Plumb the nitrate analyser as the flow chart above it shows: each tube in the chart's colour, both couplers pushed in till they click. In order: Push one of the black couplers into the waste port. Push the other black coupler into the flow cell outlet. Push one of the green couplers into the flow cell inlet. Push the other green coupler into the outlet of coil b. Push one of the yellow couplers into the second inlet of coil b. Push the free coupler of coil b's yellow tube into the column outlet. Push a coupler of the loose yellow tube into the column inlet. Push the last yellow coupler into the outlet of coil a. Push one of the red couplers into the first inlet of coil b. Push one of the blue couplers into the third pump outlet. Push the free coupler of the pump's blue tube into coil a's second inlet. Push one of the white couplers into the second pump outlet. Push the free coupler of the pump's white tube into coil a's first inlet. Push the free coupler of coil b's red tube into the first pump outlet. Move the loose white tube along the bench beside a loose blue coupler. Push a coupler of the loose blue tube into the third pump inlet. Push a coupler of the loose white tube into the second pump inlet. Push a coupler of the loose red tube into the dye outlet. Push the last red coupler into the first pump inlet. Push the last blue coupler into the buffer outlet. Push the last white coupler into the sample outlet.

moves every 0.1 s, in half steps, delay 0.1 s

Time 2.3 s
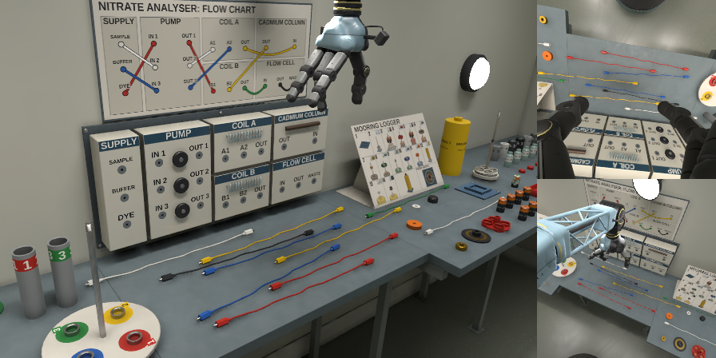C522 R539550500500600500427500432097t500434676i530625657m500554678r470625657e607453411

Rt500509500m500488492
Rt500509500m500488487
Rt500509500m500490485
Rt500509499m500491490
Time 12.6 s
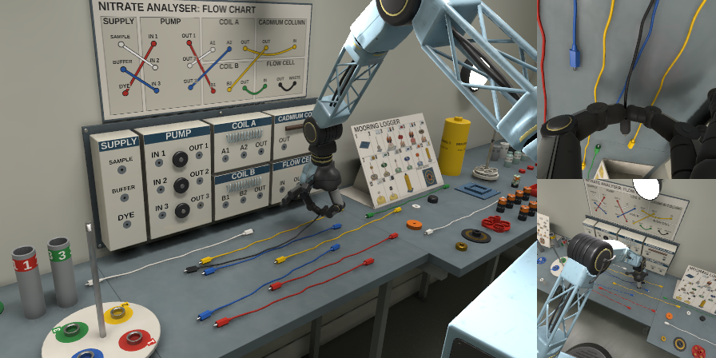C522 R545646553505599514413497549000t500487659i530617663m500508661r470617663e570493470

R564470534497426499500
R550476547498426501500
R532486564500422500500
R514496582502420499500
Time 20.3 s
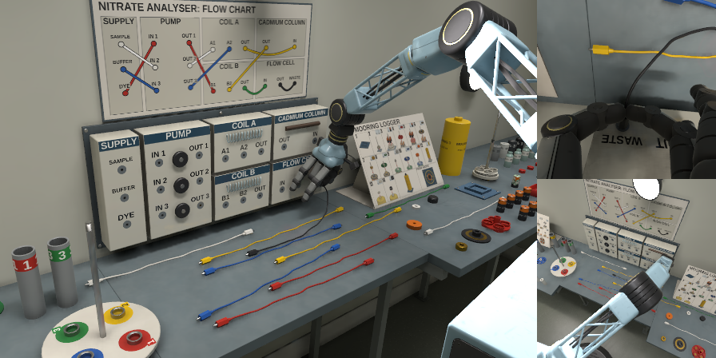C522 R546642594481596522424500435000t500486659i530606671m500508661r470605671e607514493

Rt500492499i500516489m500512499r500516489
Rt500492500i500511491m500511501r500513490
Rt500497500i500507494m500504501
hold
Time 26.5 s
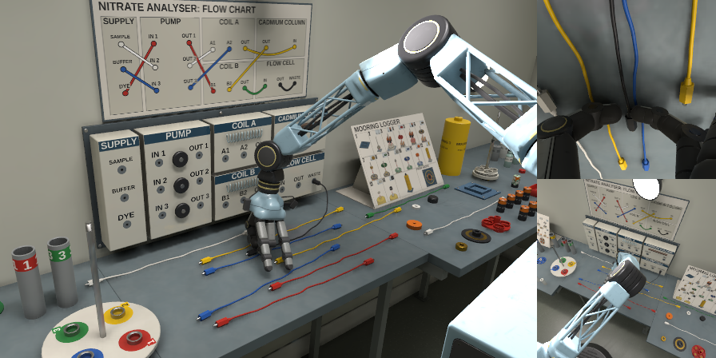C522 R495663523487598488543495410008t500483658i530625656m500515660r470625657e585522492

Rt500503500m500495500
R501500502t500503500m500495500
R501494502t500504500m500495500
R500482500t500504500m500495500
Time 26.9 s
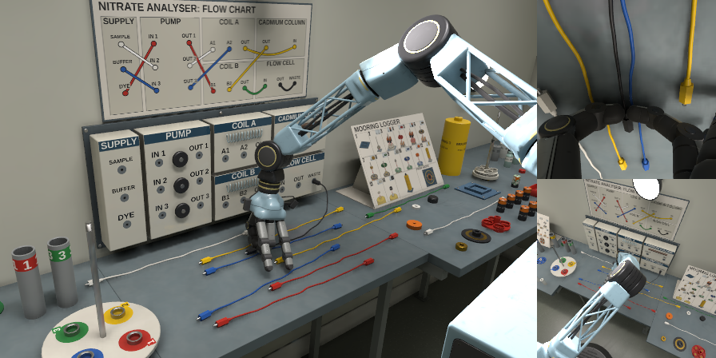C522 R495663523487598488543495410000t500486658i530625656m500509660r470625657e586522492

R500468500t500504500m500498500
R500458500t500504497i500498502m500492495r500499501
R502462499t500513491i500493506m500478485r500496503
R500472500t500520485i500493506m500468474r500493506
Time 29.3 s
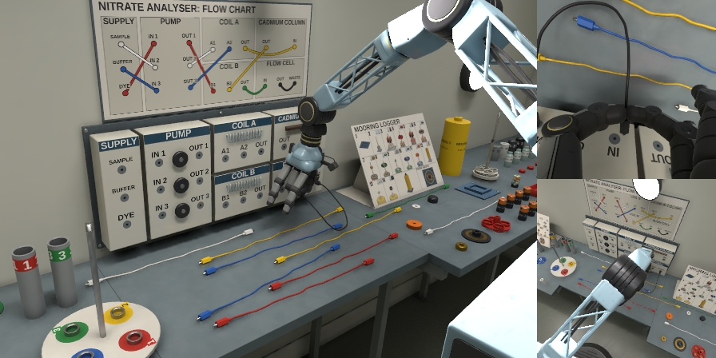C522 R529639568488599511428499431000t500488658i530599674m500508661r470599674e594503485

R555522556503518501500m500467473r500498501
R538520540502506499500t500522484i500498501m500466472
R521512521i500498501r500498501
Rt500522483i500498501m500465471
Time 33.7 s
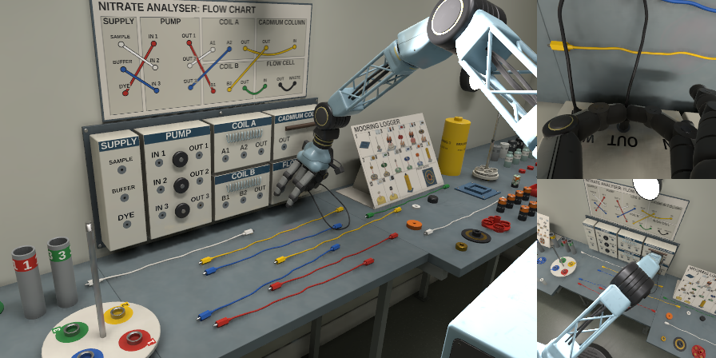C522 R533642583480595523424500435000t500489659i530596675m500508661r470596675e598508489

Rt500522483i500499500m500466471r500499500
Rt500513489i500509496m500477482r500509496
Rt500499496i500520488m500497494r500520488
Rt500491499i500521487m500510499r500521487
Rt500490500i500518487m500512499r500518487
Rt500491501i500511491m500512501r500512491
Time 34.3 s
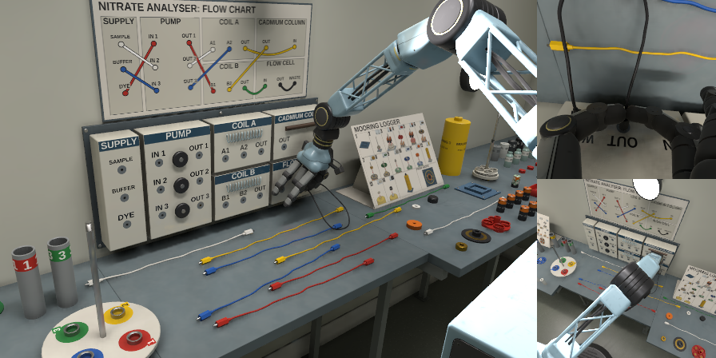C522 R533642584480595523424500435004t500484657i530616664m500512659r470615664e599509489

Rt500496500i500507494m500505500
Rt500499500m500500501
hold
Rt500501500m500499500
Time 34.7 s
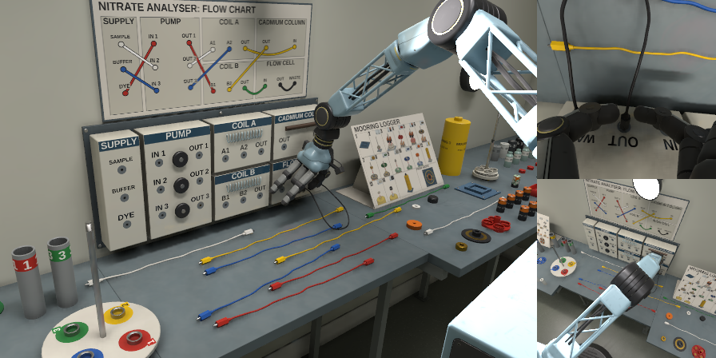C522 R533642584480595523424500435017t500479658i530625657m500519660r470625657e599509489

R500494500
R503478497501500502500
R510462489
R529452473
R552456460
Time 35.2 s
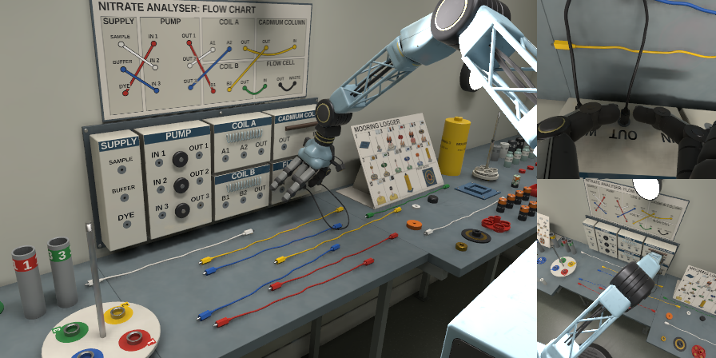C522 R534637582480595523424500435016t500479658i530625657m500519660r470625657e602502486

R579476457
R592496460496506502500
R581508471490530507500
R561508480484552512500
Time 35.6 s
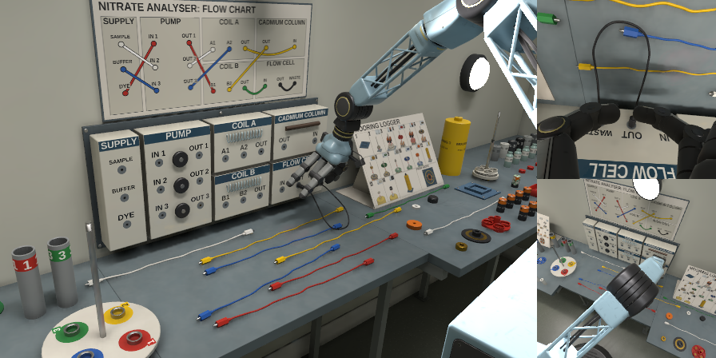C522 R550633574480595523422499438016t500479658i530625657m500519660r470625657e612493481

R540506486480568514500
R533504491478574515500
R525502493478576515500
R526504495478576515500
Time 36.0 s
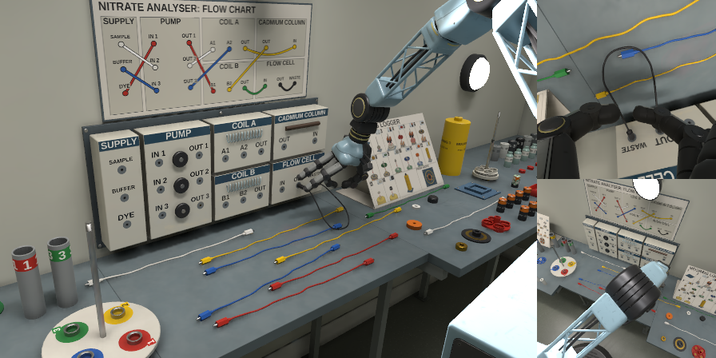C522 R559634571480596520403483483016t500479658i530625657m500519660r470625657e611491479

R523504494479576512500
R524504495479576512500
R524504495479576512500
R525504497479576512500
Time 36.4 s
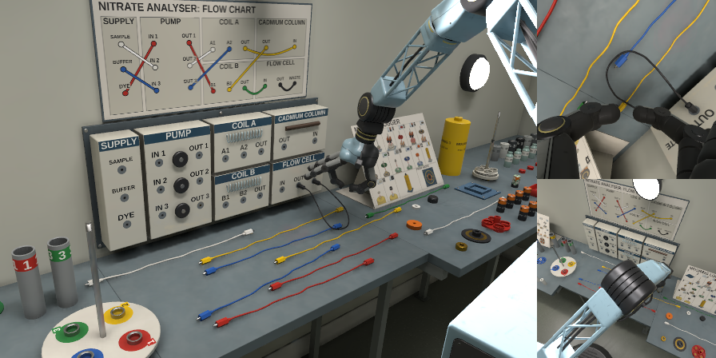C522 R564635570481597516411476539016t500479658i530625657m500519660r470625657e607490479

R523504498480576509500
R521502497480576509500
R522504499480576509500
R524504500479578507500
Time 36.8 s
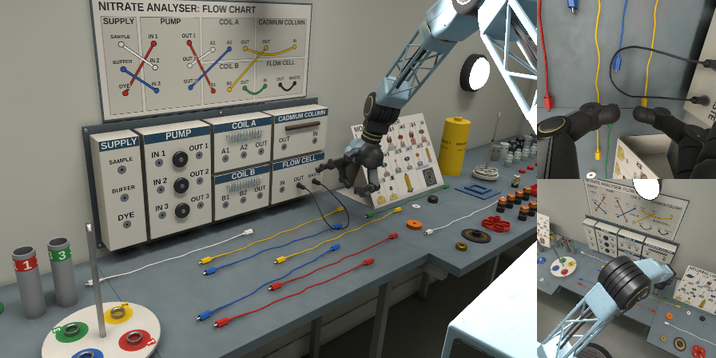C522 R569636570481598512447480582016t500479658i530625657m500519660r470625657e602490478

R522504501481578507500
R520504500480576505500
R522504501480576505500
R521506502480578505500
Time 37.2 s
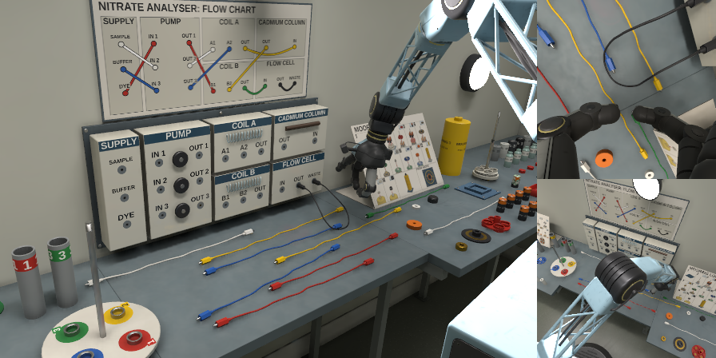C522 R574636570482598507500492600016t500479658i530625657m500519660r470625657e596492479

R521506503481578502500
R520504504481578502500
R519504507481578502500
R520506506483578501500
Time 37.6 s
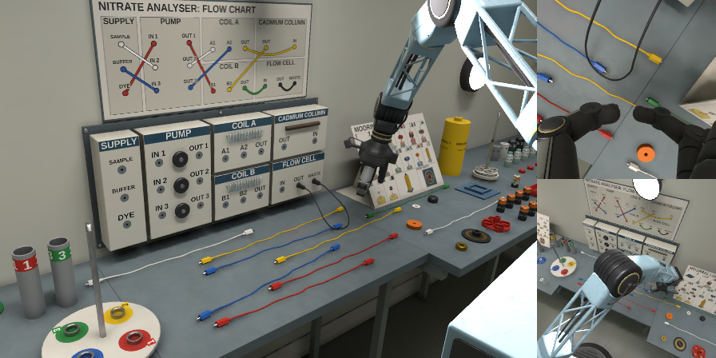C522 R578637571483599503554506584016t500479658i530625657m500519660r470625657e590496479

R519504509483576501500
R519504509482578499500
R518506509482578499500
R517506512482578499500
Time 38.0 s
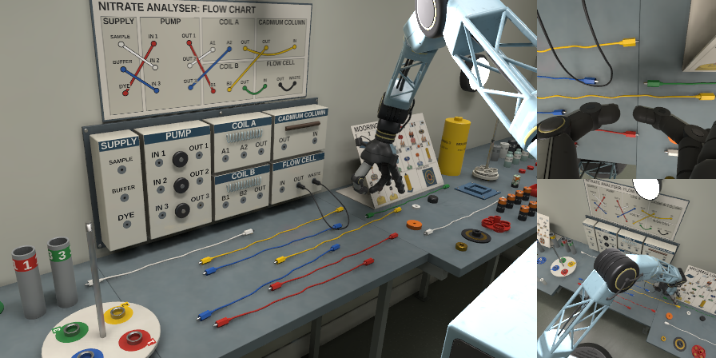C522 R582639572484599500590515541016t500479658i530625657m500519660r470625657e584500481

R517504514481578498500
R518506516481578498500
R515506517482578495500
R515506517482578495500
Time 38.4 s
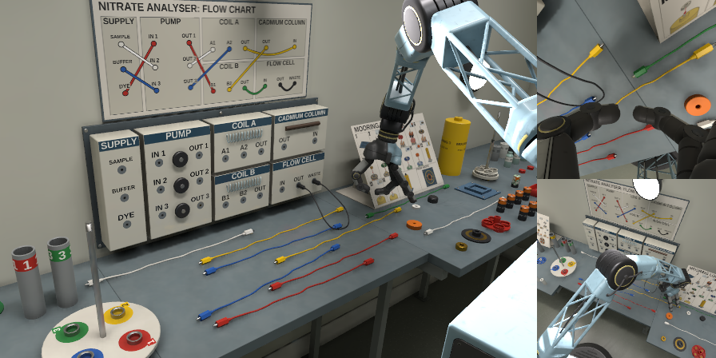C522 R585640575484599496598515485016t500479658i530625657m500519660r470625657e580508484

R514506520482576495500
R516510521484578494500
R516510521483578492500
R517514523483576492500
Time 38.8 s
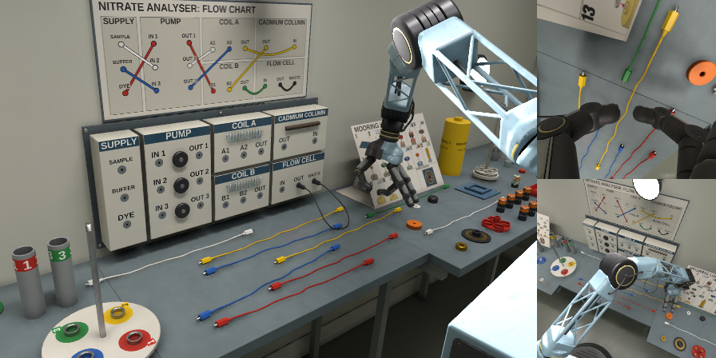C522 R589641579485599492575506434016t500479658i530625657m500519660r470625657e577516487

R522520527486568493500e498560523
R524530528489554494500e505562524
R516534521494530496500
R510530513
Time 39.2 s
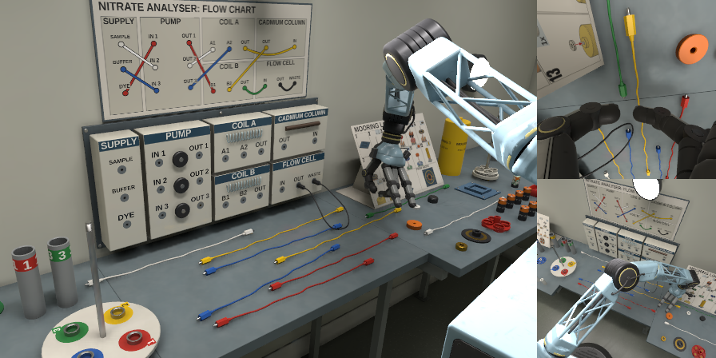C522 R592646584486598488539495408016t500479658i530625657m500519660r470625657e578528492

R507518506
hold
hold
R497498499
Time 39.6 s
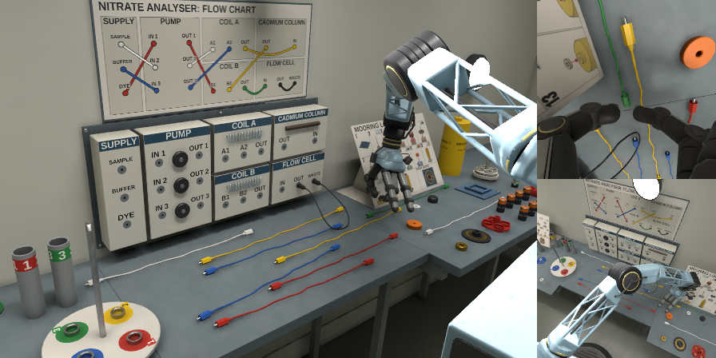C522 R594649586486598488538495408016t500479658i530625657m500519660r470625657e579530493

hold
hold
R497498499
hold
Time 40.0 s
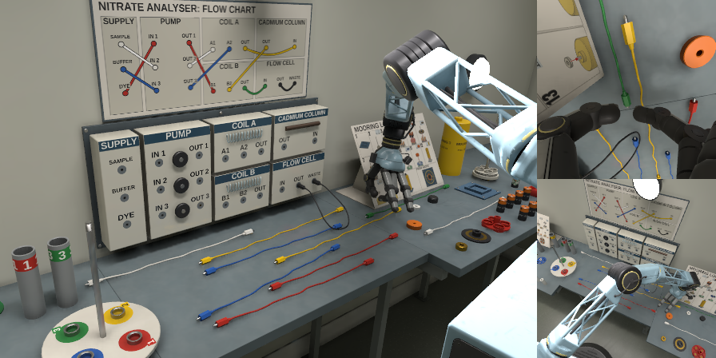C522 R593649586486598489538495408016t500479658i530625657m500519660r470625657e579530493

hold
hold
R501508502
R499518503
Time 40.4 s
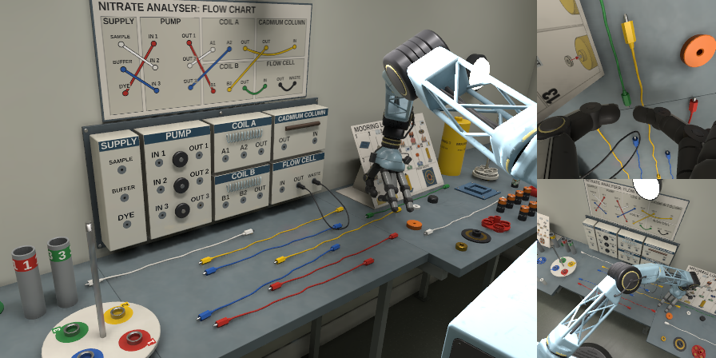C522 R593649586486598489538495408016t500479658i530625657m500519660r470625657e579530493

R499534503
R498546501500498500500
R498554501
R499552503
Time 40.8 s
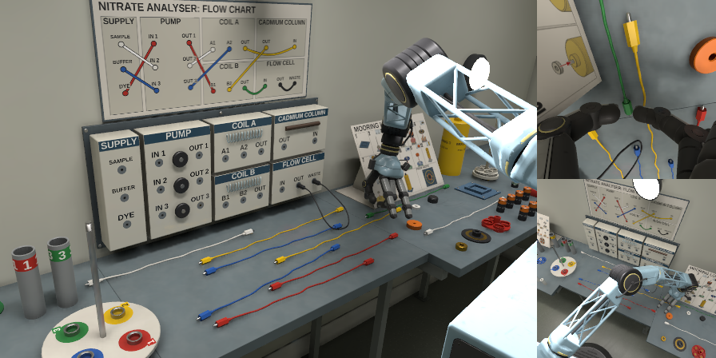C522 R593658586486598488539495408016t500480658i530625657m500519660r470625657e579536494

R501540502
R501526502
R500510500500500500500
hold
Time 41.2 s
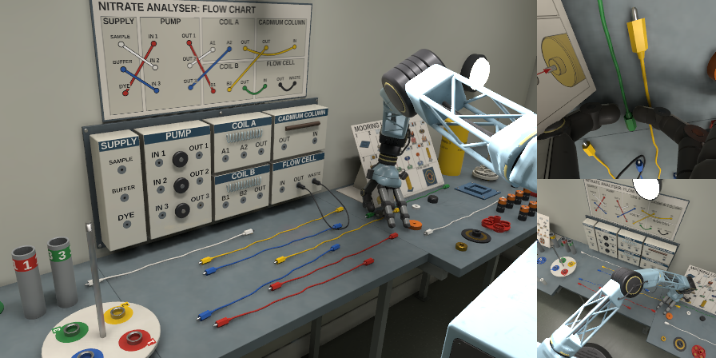C522 R593664587486598488539495408016t500480658i530625657m500519660r470625657e580540496

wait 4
R502500499
hold
hold
hold
R502502499
R502504499
R500506500
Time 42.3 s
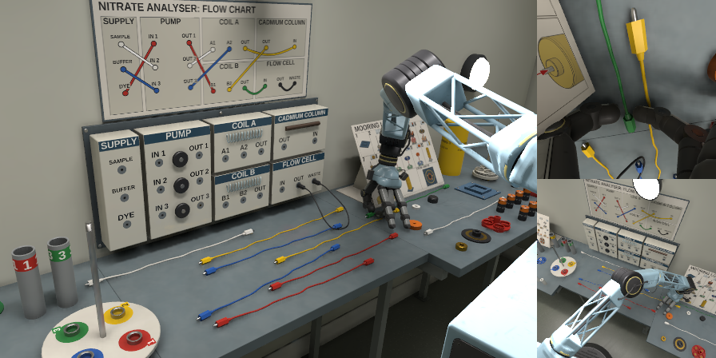C522 R593664586486598488539495408016t500480657i530625657m500519660r470625657e580540496

R500500500t500499501
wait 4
Rt500499501
R498500501t500502500m500498500
R497500499t500504500m500495500
Rt500504500
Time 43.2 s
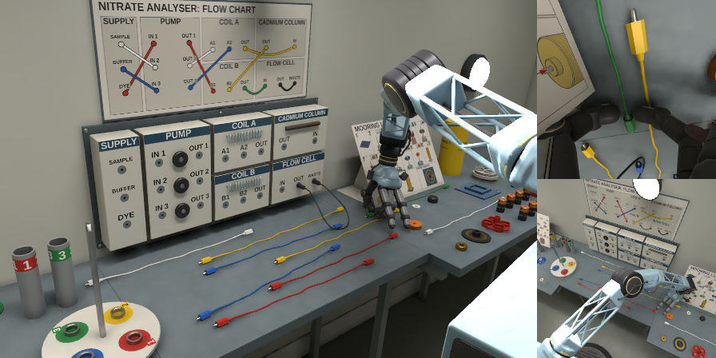C522 R593664587486598488539495408014t500480658i530625657m500518660r470625657e580540496

Rt500504500m500495500
Rt500503500m500495500
Rt500503500m500495500
R500498500t500504500m500495500
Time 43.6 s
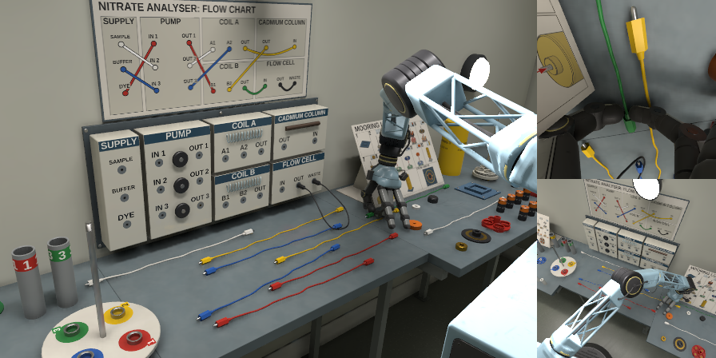C522 R593664586486598488539495408004t500485658i530625657m500512660r470625657e580540496

R500490500t500504500m500495500
R498478501t500504500m500501500
R497464499t500505499m500501499
R499456498t500505499
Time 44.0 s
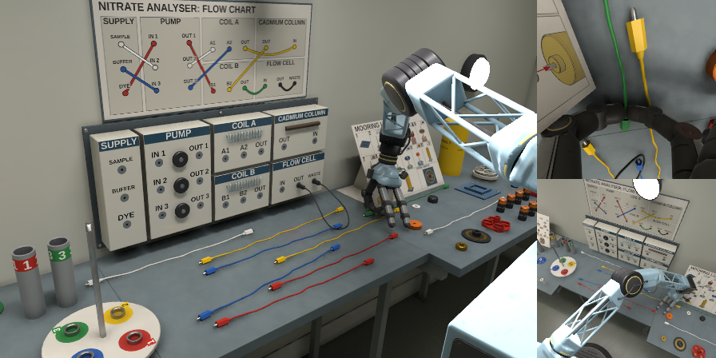C522 R592661586486598488539495408000t500488659i530625657m500510661r470625657e580537495

R500462500t500505499
R501474502t500505499
Rt500505499
R500496500t500503497i500499501m500493496r500499501
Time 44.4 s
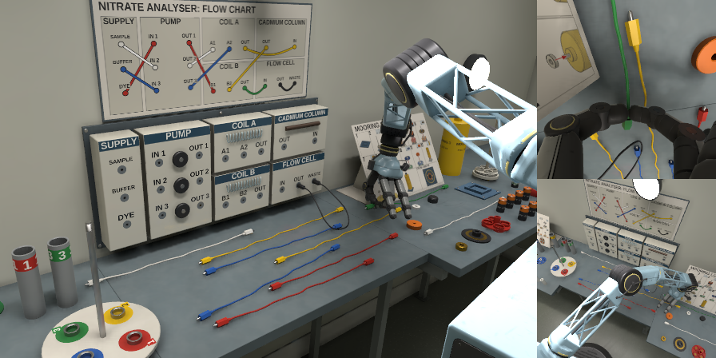C522 R593655586486598488539495408000t500491659i530625657m500513661r470625657e579534494

Ri500496504r500496503
Ri500495505m500492496r500495504
Rt500504497i500493506m500492496r500494505
Ri500496504m500492496r500493506
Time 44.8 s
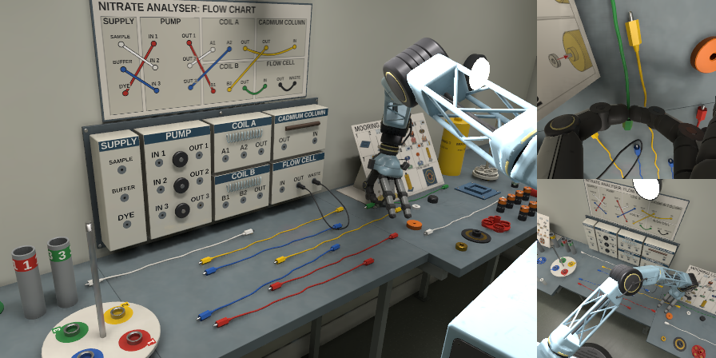C522 R593655586486598488539495408000t500491658i530621660m500512660r470620661e579534494

Rt500505497m500491495r500493506
Ri500498501m500490495r500496503
Rt500506497r500499500
Rt500506496m500489494r500502499
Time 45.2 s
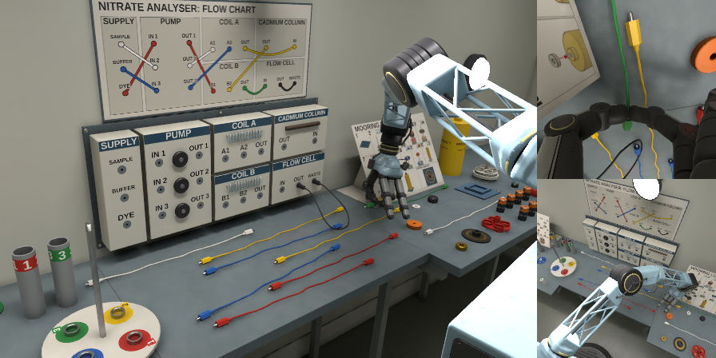C522 R593655586486598488539495408000t500491658i530614666m500511660r470613667e579534494

Rt500507496i500503498
R495490494i500504497m500488493r500504497
R489478485t500508495r500501499
R478458471503490501500i500501499m500486492r500498501
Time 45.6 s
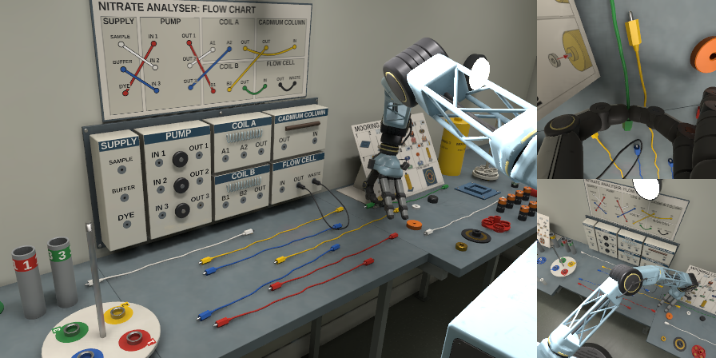C522 R592654586486598488539495408000t500491658i530614666m500511660r470615665e578531493

R466442456505478502500i500499501
R458424447508464503500t500509494i500498502m500485491r500496502
R453416440509450505500t500508495i500499501m500487492r500496503
R452414439511440506500i500502499r500497502
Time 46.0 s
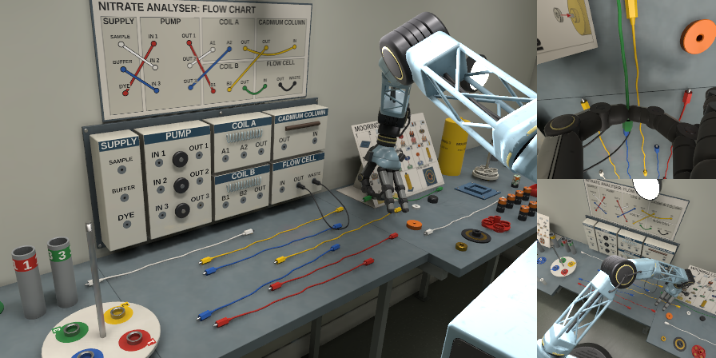C522 R585641577486599491555500417000t500491658i530614666m500511660r470611667e572513484

R450412439514434507500m500486492r500499500
R448412440513430505500t500509494i500502498
R447412443515426504500m500485491r500501499
R446414446515424504500m500484491e500414429
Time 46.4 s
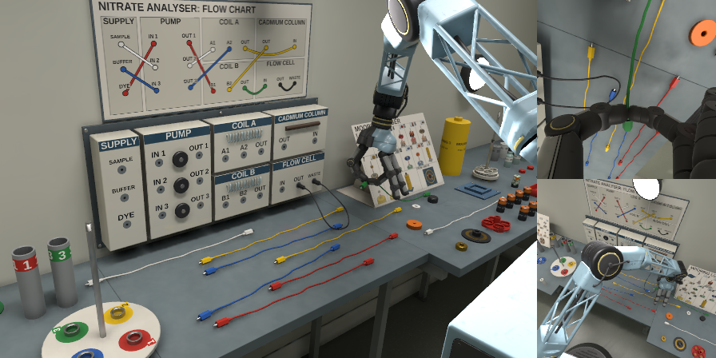C522 R575623564485599494587510452000t500491658i530613667m500511660r470609668e571491469

R447414447516422506500t500510494m500483490e507418429
R446418450517420503500t500510493i500504497m500483489e513424432
R445420453517420503500t500511493m500482489r500499501
R446420455516420501500m500481488
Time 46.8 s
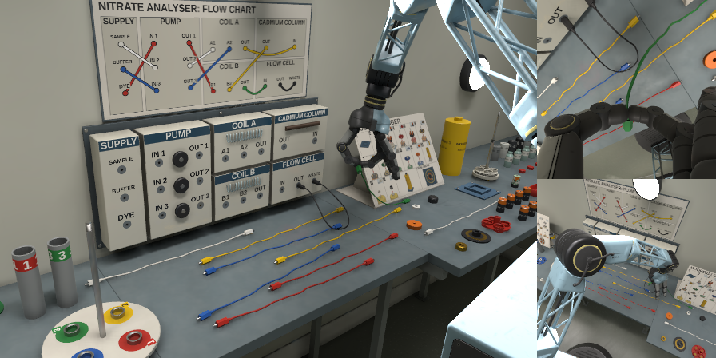C522 R564606554485599499598515508000t500491658i530612667m500511660r470610668e574475455

R447422456518422501500t500512492i500503498r500498501
R446426459518422501500r500498501
R446426459518422501500t500511493m500482489
R446426463517422499500t500510493m500483490
